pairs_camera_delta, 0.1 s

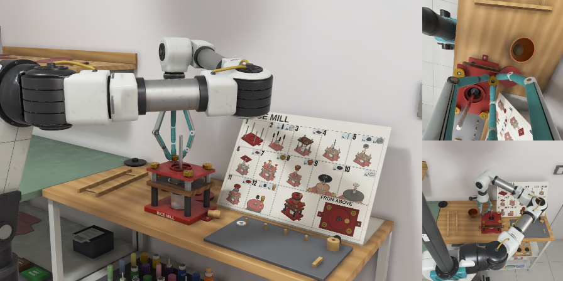R -106 43 1275, -2 98 21, 79 -11 60, 19, tips 0 -14 198, 14 8 199, -14 9 199. Base. Camera 471, 2 -97 -22

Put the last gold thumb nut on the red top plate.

position x=-1 y=+0 z=+2 rotation rx=-2.5 ry=+37.9 rz=+6.8 grip=-15 thumb thumb_x=-1 thumb_y=+13 thumb_z=-4 index index_x=-21 index_y=-9 index_z=-8 middle middle_x=+22 middle_y=-12 middle_z=-9 | base forward=+0 left=+0 turn_left=+0.0
